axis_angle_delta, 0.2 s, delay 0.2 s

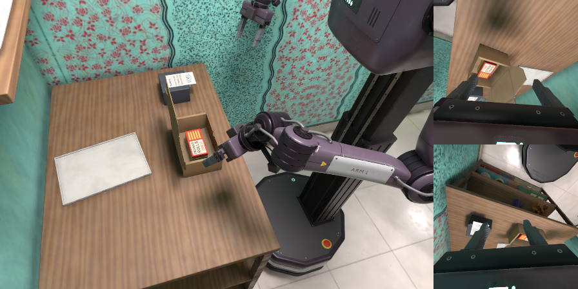R 207 -415 1044, 33 18 -93, -46 89 1, 69. L 446 51 1026, 38 -39 -84, 87 45 19, 110. Base. Camera 617 499 1684, -20 -58 -79, -96 28 3

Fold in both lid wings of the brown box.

right position: 6.7 2.1 -0.7; rotation: 0.08 -0.30 0.95 14.0
left position: 3.0 -0.9 -0.5; rotation: 0.17 -0.05 -0.98 11.4; gripper: 8.7
base: 0.0 0.0 0.0
